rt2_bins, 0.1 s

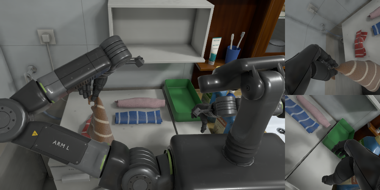R 410 -69 123, 8 2 -100, 98 19 8, 75, tips 15 2 124, 21 92 125, 4 92 125, -13 92 121, -28 94 107. L 309 371 353, -15 26 -95, -88 -47 1, 0, tips 13 -36 125, 22 -51 126, 4 -50 126, -12 -47 122, -28 -49 110. Base. Camera -301 249 786, 81 -7 -58, -6 -100 3

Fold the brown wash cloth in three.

0 128 128 128 128 128 128 54 128 128 128 128 128 128 128 128 128 128 128 128 128 128 128 128 128 128 128 128 128 255 128 128 128 128 128 128 128 128 128 128 128 128 128 128 128 128 128 128
